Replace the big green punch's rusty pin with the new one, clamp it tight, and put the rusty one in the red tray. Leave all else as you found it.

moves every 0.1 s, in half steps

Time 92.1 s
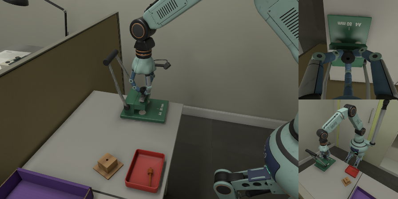C535 R495610431500600500430500429028t500478645i519510644m481511645e561503394

R502498500500620502500
R502498500500620500500
R502498500498620500500
R502498500498620500500
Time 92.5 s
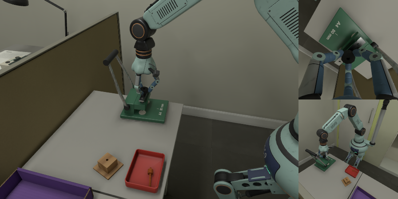C535 R495610431500600500401500510028t500479644i519510645m481512645e561503394

R502498500500618500500
R502498500500618500500
R502498500500618502500t500530482i461480469m537477468
R502498500500620502500
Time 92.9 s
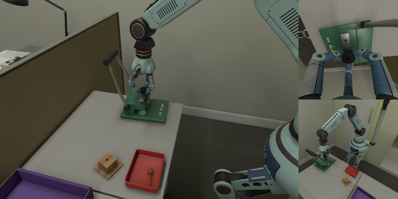C535 R495610431500600500436500577028t500479644i519510645m481512645e561503394

R504498499498620500500
R504498499498620500500
R504498499500620500500
R504498499500620500500
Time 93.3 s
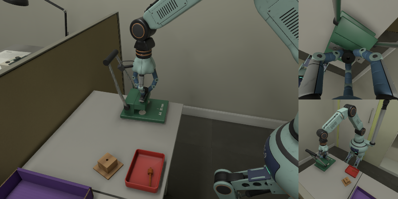C535 R495610431500600500530500595028t500478644i519511645m481511645e561503394

R504498499500620500500
R504498499498620500500
R504498497498618502500
R502498498500620502500
